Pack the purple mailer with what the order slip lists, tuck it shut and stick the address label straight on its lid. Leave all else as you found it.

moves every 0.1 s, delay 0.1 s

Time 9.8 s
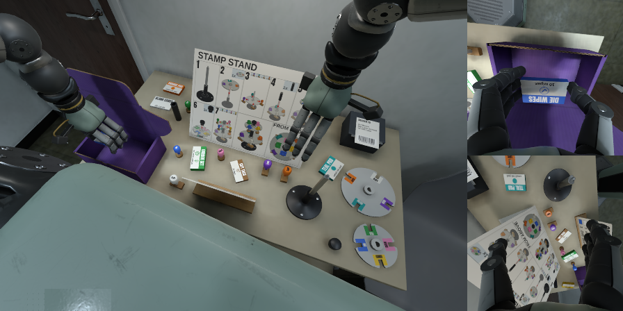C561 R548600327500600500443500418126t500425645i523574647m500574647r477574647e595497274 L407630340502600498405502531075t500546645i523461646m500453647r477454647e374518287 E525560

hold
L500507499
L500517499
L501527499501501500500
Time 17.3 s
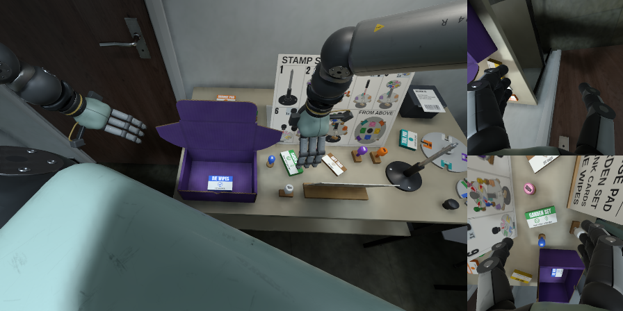C561 R551631336501600498517498401113t500434646i523565647m500565647r477565647e589514287 L420629352527593524407519530116t500568645i523433646m500434647r477434647e372519278 E525560

R502503500t500504499i500497500m500497500r500497500 L545497539494494504500
R500499499501499500500t500503500 L544497537493494506500
Rt500511502i500493501m500493501r500493501 L541499535493495506500e531574561
Rt500501500i500499500m500499500r500499500 L537499530495496505500e539559554
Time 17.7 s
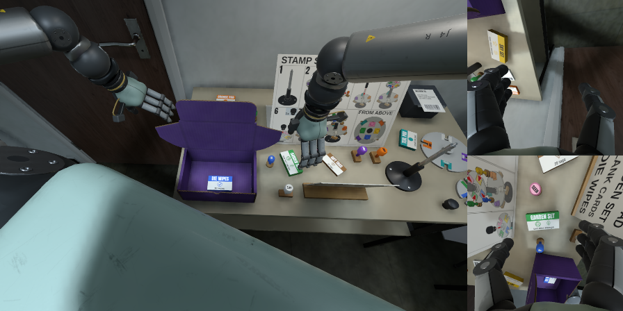C561 R552635337501600498527498404107t500436645i523562647m500562647r477562647e590519288 L438629369522596520404517521116t500568645i523433646m500434647r477434647e375544301 E525560

Rt500503501i500498500m500498500r500498500 L532498523496498504500e536532542
Rt500497499i500502499m500502499r500502499 L525500516497498503500e529508532
Ri500502500m500502500r500502500 L522499515498498503500e526495528
L521500515498498503500e527494526
